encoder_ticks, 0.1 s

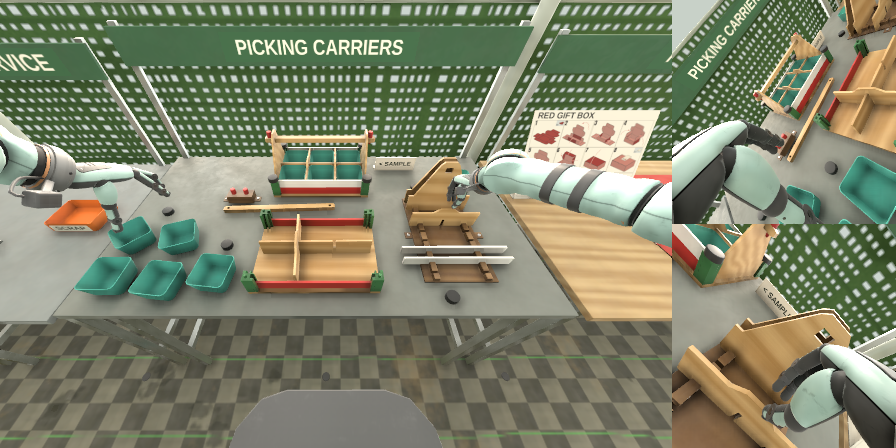R joints 77 68 -83 80 81 -47 55, 631 -342 112, 1 0 -100, 100 0 1, 16, tips 13 25 105, 17 54 105, 3 53 105. L joints 54 109 -44 120 115 -56 28, 442 360 273, -1 0 -100, -94 34 1, 81, tips 13 10 103, 18 -89 104, 3 -90 105. Torso joints 253. Base. Head 0 42. Camera 136 0 577, 66 0 -75, 0 -100 0
2922,2819,1106,2953,2972,1512,2671,16,13,25,105,17,54,105,3,53,105,2667,3291,1545,3410,3356,1410,2368,81,13,10,103,18,-89,104,3,-90,105,253,0,0,2048,2047,2526

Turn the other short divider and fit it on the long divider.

2917,2810,1106,2945,2965,1518,2671,16,13,25,105,17,54,105,3,53,105,2667,3290,1545,3410,3356,1410,2368,81,13,10,103,18,-89,104,3,-90,105,253,0,0,2048,2047,2526
